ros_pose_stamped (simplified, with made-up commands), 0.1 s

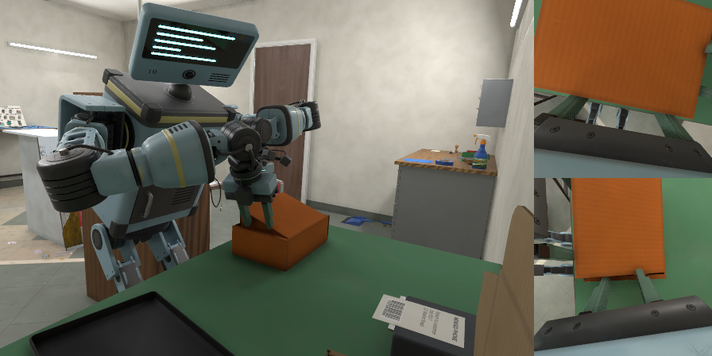R 511 -105 102, -2 38 -93, 97 22 7, 45. L 430 -5 94, 8 1 -100, 5 -100 0, 110. Base. Camera 962 -710 358, -57 80 -20, 81 59 4
right_pose: {position: {x: 0.5108, y: -0.1051, z: 0.1019}, orientation: {x: -0.607, y: -0.771, z: -0.145, w: 0.126}}
right_gripper: {position: 0.0452}
left_pose: {position: {x: 0.4300, y: -0.0046, z: 0.0941}, orientation: {x: -0.999, y: -0.027, z: -0.041, w: 0.002}}
left_gripper: {position: 0.1099}
base: {forward: 0.0000, left: 0.0000, turn_left: 0.000}

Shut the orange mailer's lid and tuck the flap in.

right_pose: {position: {x: 0.5102, y: -0.1040, z: 0.0983}, orientation: {x: -0.609, y: -0.770, z: -0.140, w: 0.130}}
right_gripper: {position: 0.0444}
left_pose: {position: {x: 0.4252, y: -0.0015, z: 0.1137}, orientation: {x: -0.999, y: -0.027, z: -0.029, w: 0.001}}
left_gripper: {position: 0.0699}
